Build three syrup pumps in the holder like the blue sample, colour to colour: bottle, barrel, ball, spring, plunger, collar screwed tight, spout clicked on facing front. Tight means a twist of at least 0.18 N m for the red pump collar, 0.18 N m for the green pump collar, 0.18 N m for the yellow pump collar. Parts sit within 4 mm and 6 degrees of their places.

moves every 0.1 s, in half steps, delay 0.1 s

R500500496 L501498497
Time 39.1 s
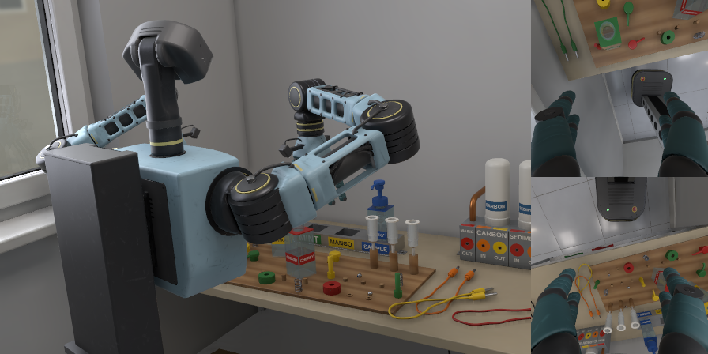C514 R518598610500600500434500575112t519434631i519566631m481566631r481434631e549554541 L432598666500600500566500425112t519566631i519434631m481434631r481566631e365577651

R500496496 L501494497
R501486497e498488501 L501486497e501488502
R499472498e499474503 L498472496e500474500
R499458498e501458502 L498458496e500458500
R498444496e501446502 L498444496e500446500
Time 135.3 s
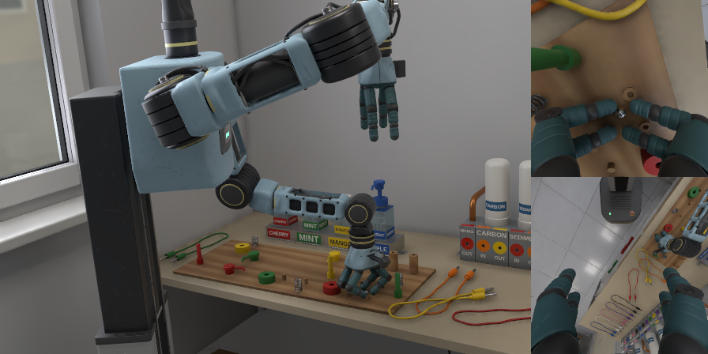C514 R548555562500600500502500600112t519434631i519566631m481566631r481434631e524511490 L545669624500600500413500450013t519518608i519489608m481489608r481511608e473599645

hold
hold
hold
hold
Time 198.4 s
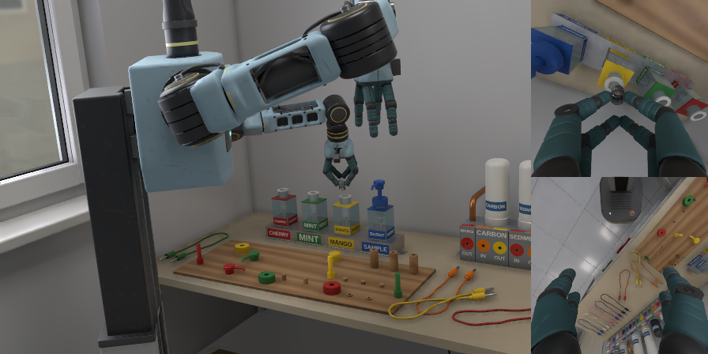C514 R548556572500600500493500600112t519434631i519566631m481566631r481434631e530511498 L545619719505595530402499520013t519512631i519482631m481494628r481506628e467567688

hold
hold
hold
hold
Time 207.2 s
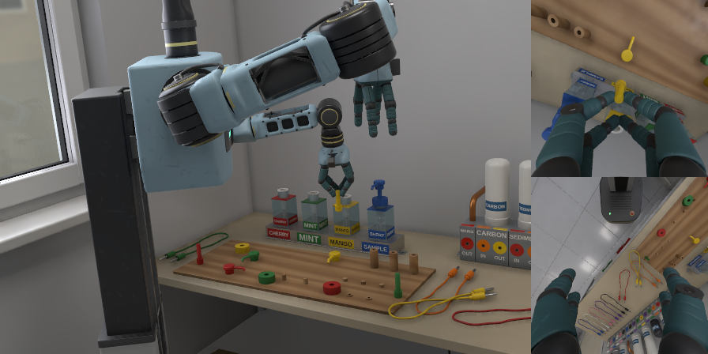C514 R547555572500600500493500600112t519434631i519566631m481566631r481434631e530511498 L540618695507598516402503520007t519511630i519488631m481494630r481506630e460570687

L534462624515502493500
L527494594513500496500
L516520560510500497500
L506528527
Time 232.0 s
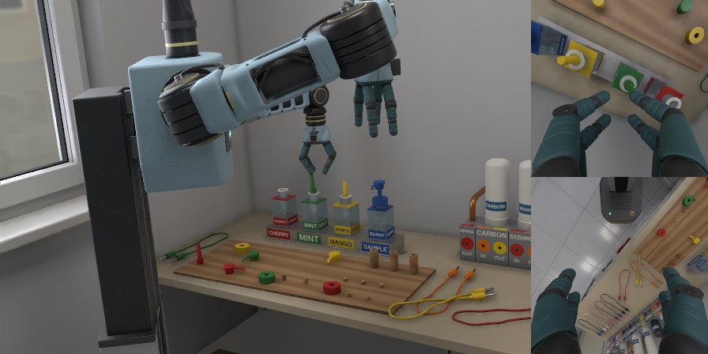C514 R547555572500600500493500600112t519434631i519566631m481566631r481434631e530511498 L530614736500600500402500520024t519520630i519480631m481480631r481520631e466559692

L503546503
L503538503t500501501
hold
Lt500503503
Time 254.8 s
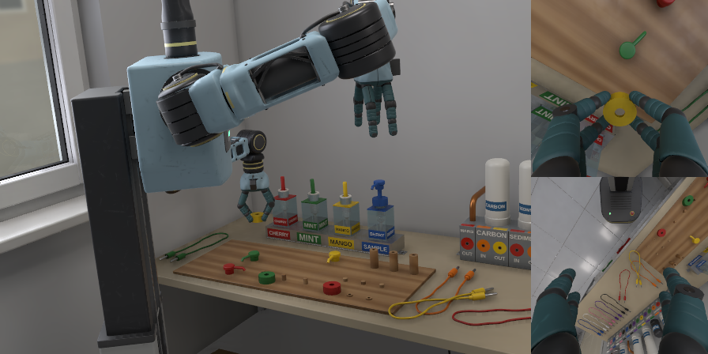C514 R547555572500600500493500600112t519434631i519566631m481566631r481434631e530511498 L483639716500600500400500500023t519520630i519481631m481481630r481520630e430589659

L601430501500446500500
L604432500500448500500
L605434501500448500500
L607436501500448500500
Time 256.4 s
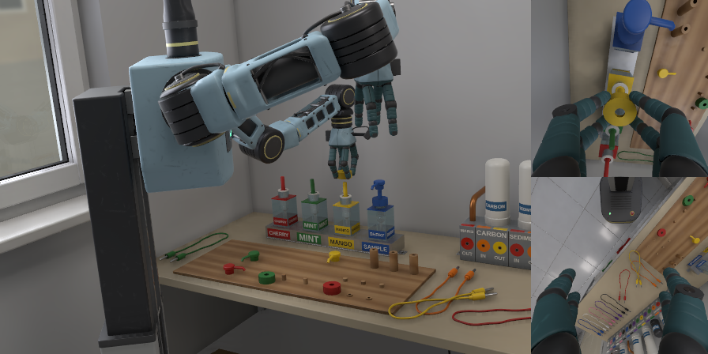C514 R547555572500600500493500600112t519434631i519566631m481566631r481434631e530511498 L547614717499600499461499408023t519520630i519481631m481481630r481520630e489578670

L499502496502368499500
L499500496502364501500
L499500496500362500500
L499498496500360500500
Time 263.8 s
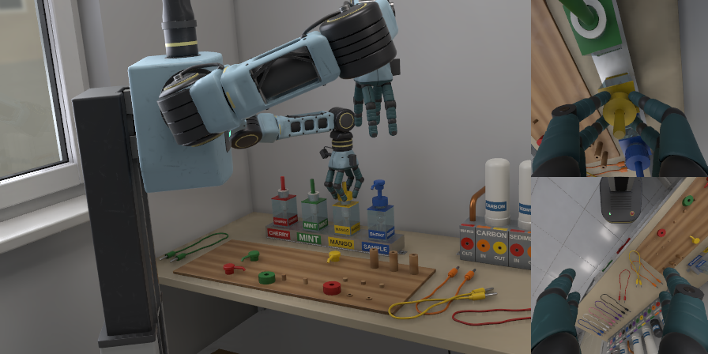C514 R547555572500600500493500600112t519434631i519566631m481566631r481434631e530511498 L546630717500600500580500560022t519519630i519481630m481481630r481519630e477570684

Lt499495499i501508498m501509498r501492498
Lt500498499i500503499m500503499r500497499
Lt500501500i500499500m500499500r500501500
Lt500503500i500497500m500497500r500503500
Lt500505500i500495500m500496500r500505500
Lt500504500i500496500
Lm500497500
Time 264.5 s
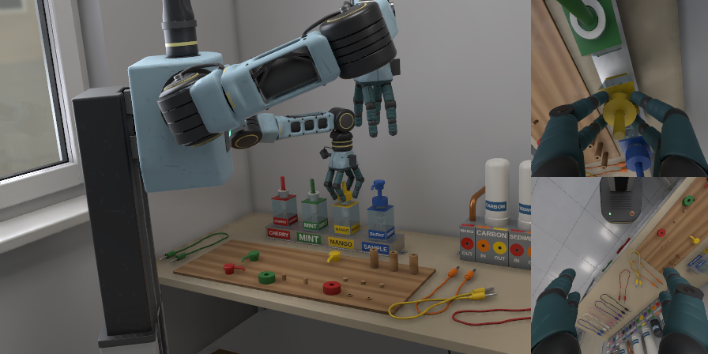C514 R547555572500600500493500600112t519434631i519566631m481566631r481434631e530511498 L546631717500600500580500560030t519523630i519477630m481477631r481523630e477570684

Lm500499500r500501500
L497496497500492500500m500499500
L497496497502454499500t500501500i500499500m500499500r500501500
L497496497502410499500t500502500i500498500m500498500
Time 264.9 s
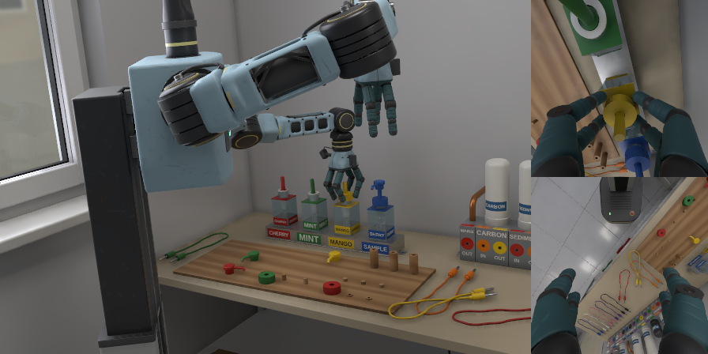C514 R547555572500600500493500600112t519434631i519566631m481566631r481434631e530511498 L546630717500600500579500562033t519525630i519475630m481475631r481525630e477570684

L499496496502376499500t500502500
L498496499500360500500t500501501r500501501
L499498496500354500500
L497498497500352500500
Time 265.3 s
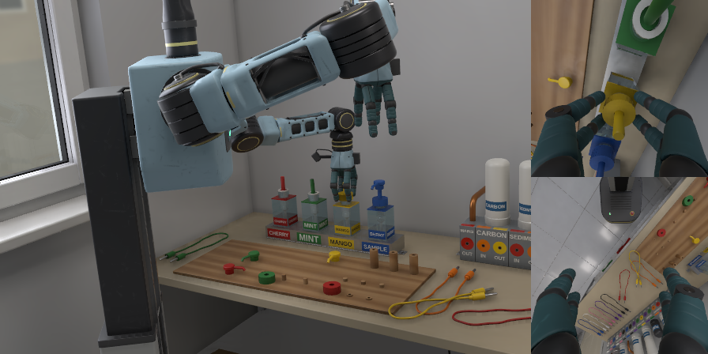C514 R547555572500600500493500600112t519434631i519566631m481566631r481434631e530511498 L546630717500600500525500597037t519527631i519474631m481474631r481526631e477571682

L499498496500352500500r500501500
L498498499500352500500t500501500i500499501e518522476
L497498497501352502500
L498498499501350502500
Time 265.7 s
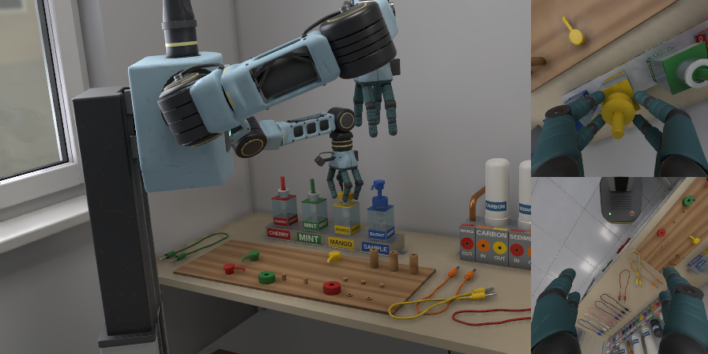C514 R547555572500600500493500600112t519434631i519566631m481566631r481434631e530511498 L546630717500600500446500584038t519527631i519473631m481473631r481527631e479574680

L497498497501350502500
L497498497502352501500
L497498497502352499500
L499498496502352499500
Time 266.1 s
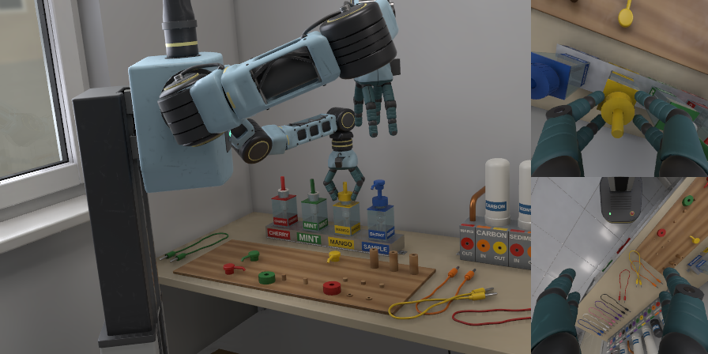C514 R547555572500600500493500600112t519434631i519566631m481566631r481434631e530511498 L546630717500600500402500517039t519527631i519472631m481473631r481527631e481578676

L498498499500352500500
L497498497500352500500
L499498496500352500500
L499498496501352502500
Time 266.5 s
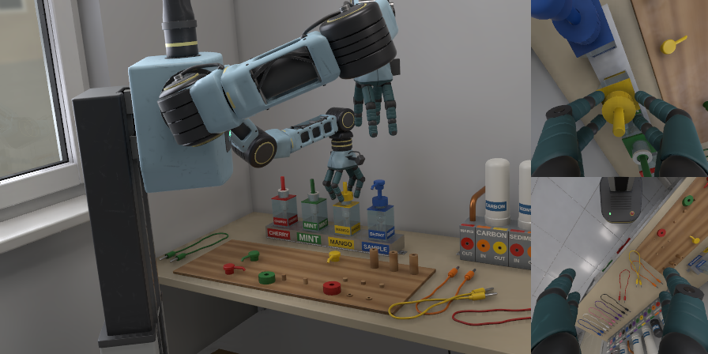C514 R547555572500600500493500600112t519434631i519566631m481566631r481434631e530511498 L546630717500600499420500440039t519527631i519472631m481473631r481527631e484580672

L497498497501352502500
L497498497501352502500
L497498497502352501500
L499498498502350501500
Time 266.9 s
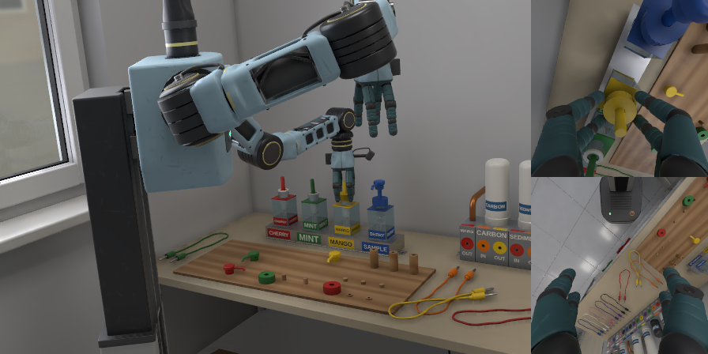C514 R547555572500600500493500600112t519434631i519566631m481566631r481434631e530511498 L546630717500600499490499400039t519527631i519472631m481473631r481527631e488582667

L499498498502350501500
L499498496500352500500
L499498496500352500500
L499498496500352500500t500494500i500507500m500505501r500494500
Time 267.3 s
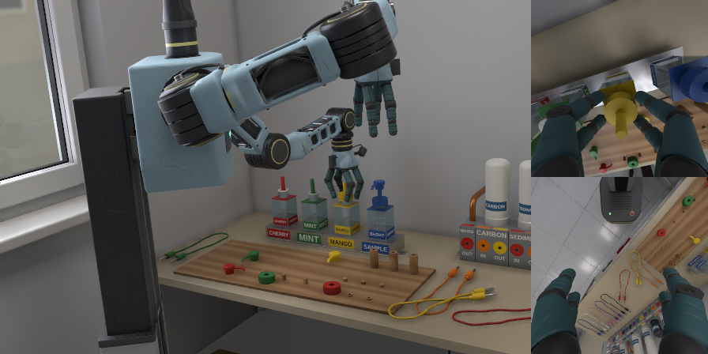C514 R547555572500600500493500600112t519434631i519566631m481566631r481434631e530511498 L546630717500600499567499425039t519527631i519472631m481473631r481527631e492582662

L497498497501352502500t500498500i500503499m500501500r500498500
L497498497501360502500t500495499i500508498m500507499r500492498
L497498497501398502500t500495500i500506500m500505500r500495500
L499498496502442501500i500504500
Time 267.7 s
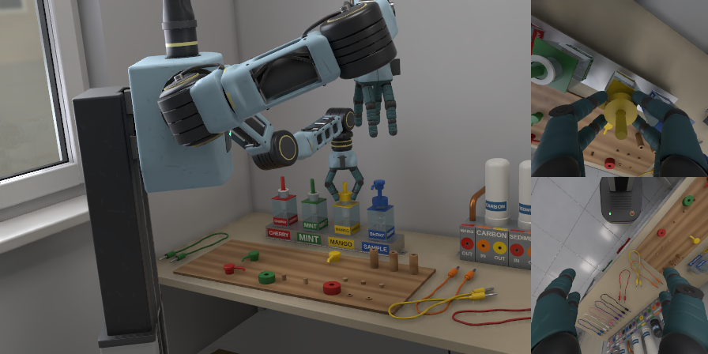C514 R547555572500600500493500600112t519434631i519566631m481566631r481434631e530511498 L546630717501600499600499496029t519523631i519478630m481477631r481523631e497582658

Li500498501m500504501r500502501
L498498499501500502500t500499500i500502500m500502500r500498500
L498498499500542500500t500496499i500508498m500507498r500493498
L498498499500584500500t499493498i500514496m500511496r500487496
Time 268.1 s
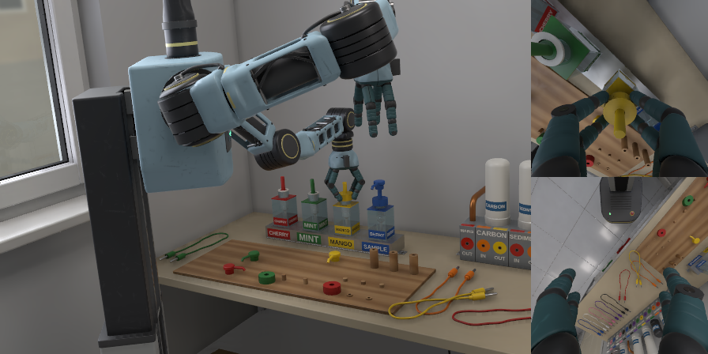C514 R547555572500600500493500600112t519434631i519566631m481566631r481434631e530511498 L546630717500600500599500511026t519521631i519479631m481480631r481522631e498581656

L498500499500616500500t499492497i500514495m500512495r500486495
L498500499500632500500i500512496m500511496
L497498497499638498500r500488496
L497498497499638498500
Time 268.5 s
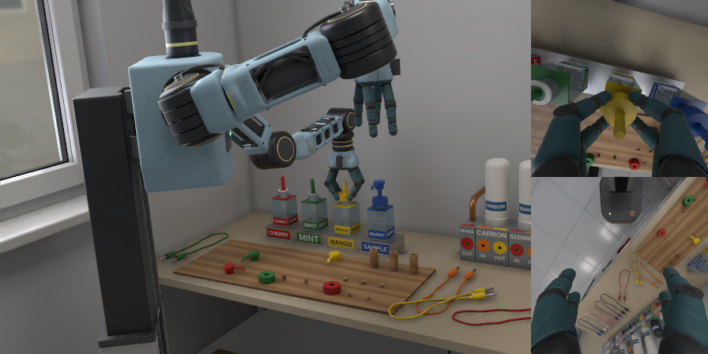C514 R547555572500600500493500600112t519434631i519566631m481566631r481434631e530511498 L546630717500600500587501451022t519519631i519481631m481481631r481520631e496582659

L497498497499638498500
L497498497499640498500
L498498499500640500500
L497498497500640500500
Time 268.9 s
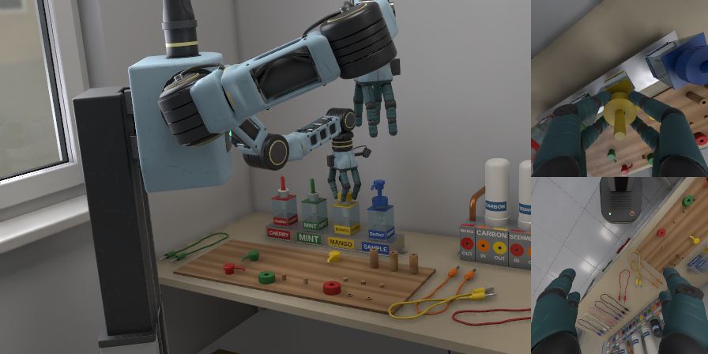C514 R547555572500600500493500600112t519434631i519566631m481566631r481434631e530511498 L546630717500600500529500404022t519519630i519481631m481481631r481520631e491583663

L498498499498638501500
L495498497498638501500
L497498497498638499500
L497498497498640499500
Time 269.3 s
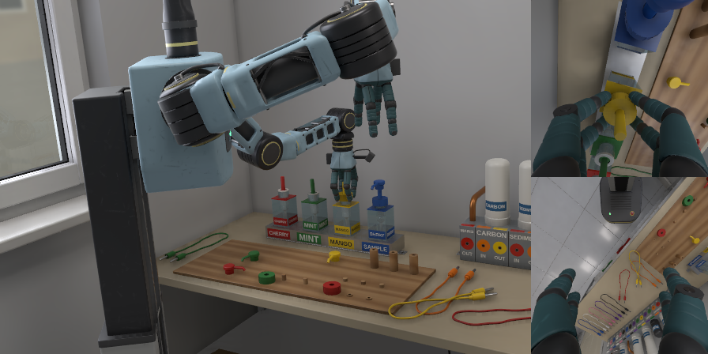C514 R547555572500600500493500600112t519434631i519566631m481566631r481434631e530511498 L546631717500600500454500411022t519519630i519481631m481481631r481520631e488582667

L496498499499640498500
L496498499500640500500
L498500499500638500500
L497500497500638500500
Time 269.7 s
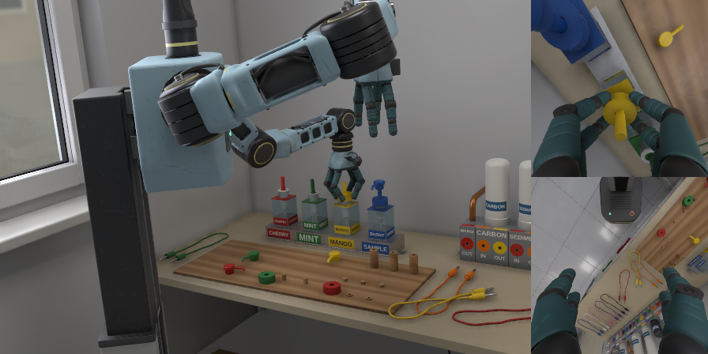C514 R547555572500600500493500600112t519434631i519566631m481566631r481434631e530511498 L546631717500600500405500469022t519519630i519481631m481481631r481520631e484580672

L497498497498638501500
L496498499498640501500
L496500499500640500500
L495498497500640500500
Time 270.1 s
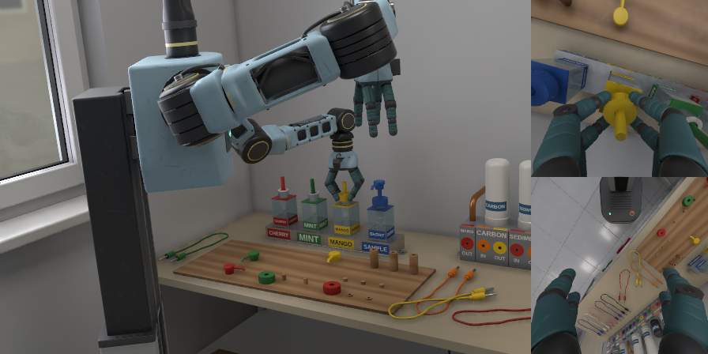C514 R547555572500600500493500600112t519434631i519566631m481566631r481434631e530511498 L546631717500600500410500544022t519519630i519481631m481481630r481520631e481578676

L497498497500640500500
L498500499500638500500
L498500499500638500500
L498498499500638500500
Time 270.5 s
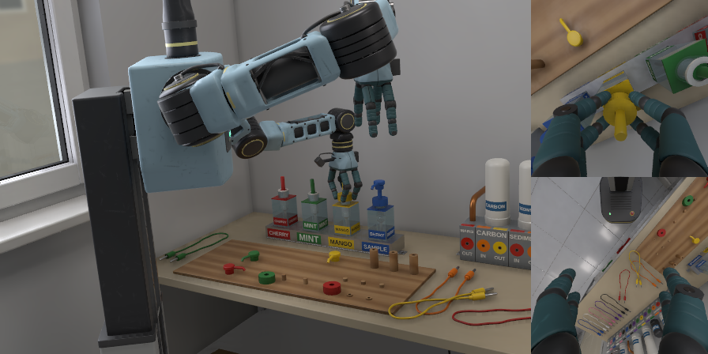C514 R547555572500600500493500600112t519434631i519566631m481566631r481434631e530511498 L546631717500600500466500594022t519519630i519481631m481481630r481520631e479575679

L498498499500640500500
L498498499500640500500
L498498499500640500500
L498498499500632500500
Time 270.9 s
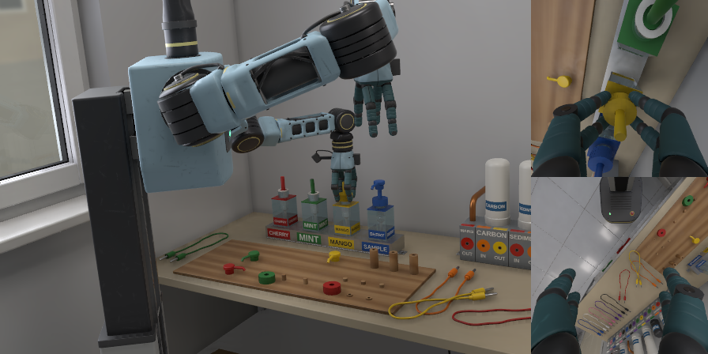C514 R547555572500600500493500600112t519434631i519566631m481566631r481434631e530511498 L546631717500600500542500591022t519519630i519481631m481481630r481520631e478572682

L497498497500596500500
L498498499500554500500
hold
hold
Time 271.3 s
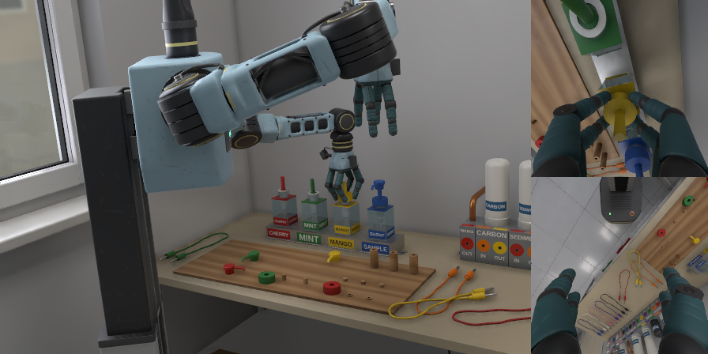C514 R547555572500600500493500600112t519434631i519566631m481566631r481434631e530511498 L546631717500600500581500559022t519519630i519481631m481481630r481520631e477570684

L497498497500502500500
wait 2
Lt500497499i500506498m500505498r500494498
Lt500501500i500499500m500501500r500499500
Lt500502500i500498500m500498500r500502500
Lt500504500i500496500m500496500r500504500
Lt500506500i500493500m500493500r500506500
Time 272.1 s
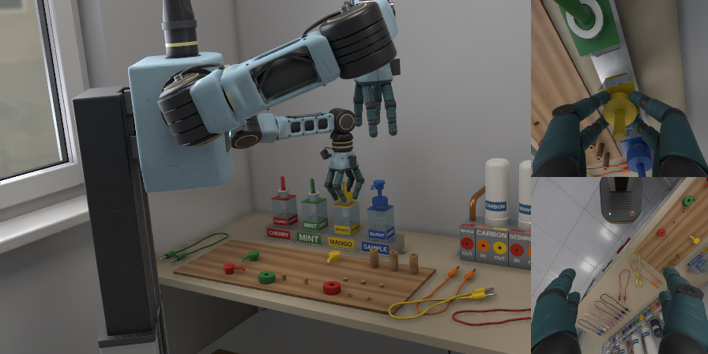C514 R547555572500600500493500600112t519434631i519566631m481566631r481434631e530511498 L546631717500600500581500558025t519521631i519480631m481480631r481521631e477569684

Lt500507500i500492500m500493500r500507500
Lt500504500i500495500r500505500
Lt500501500i500498500m500498500r500501500
L498498499500476500500
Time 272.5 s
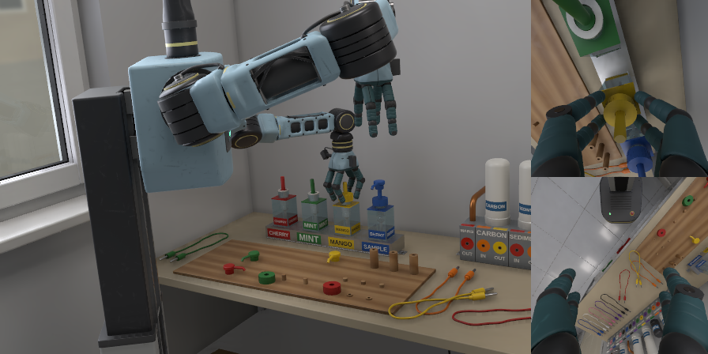C514 R547555572500600500493500600112t519434631i519566631m481566631r481434631e530511498 L546631717500600500581500558039t519528631i519473631m481473631r481527631e477569684

L498498499500432500500
L497498497500390500500
L497498497502366499500
L497496497502356499500
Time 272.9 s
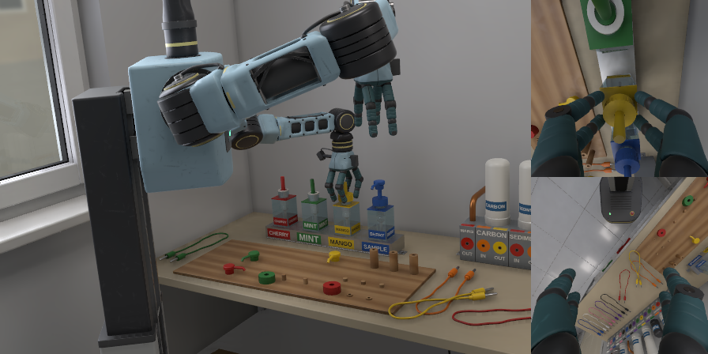C514 R547555572500600500493500600112t519434631i519566631m481566631r481434631e530511498 L546631717500600500562500578038t519527631i519472631m481473631r481527631e477570683

L499498496502352499500e514522479
L497498497500350500500
L497498497500350500500
L498498499500352500500
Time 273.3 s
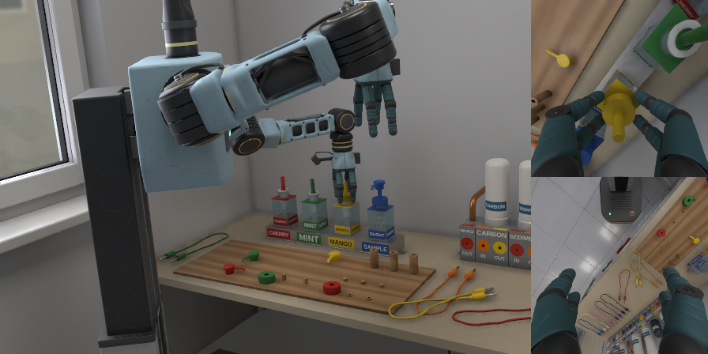C514 R547555572500600500493500600112t519434631i519566631m481566631r481434631e530511498 L546631717500600500486500599038t519527631i519472631m481473631r481527631e478574681

L498498499501352502500
L499498498501352502500
L499498496501350502500
L497498497500350500500
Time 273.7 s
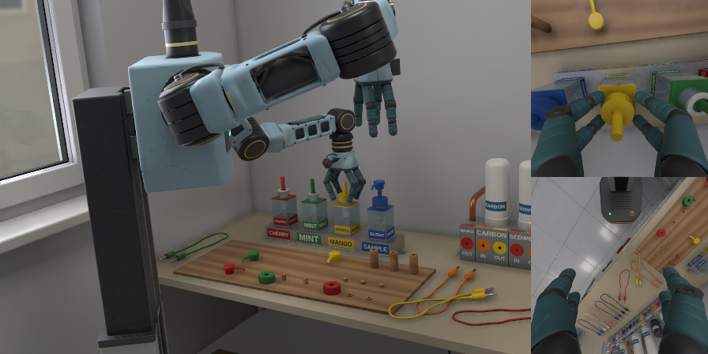C514 R547555572500600500493500600112t519434631i519566631m481566631r481434631e530511498 L546631717500600500418500557038t519527631i519472631m481473631r481527631e480576677

L497498497500352500500
L497498497502352499500
L498498499502352501500
L499498496502350501500
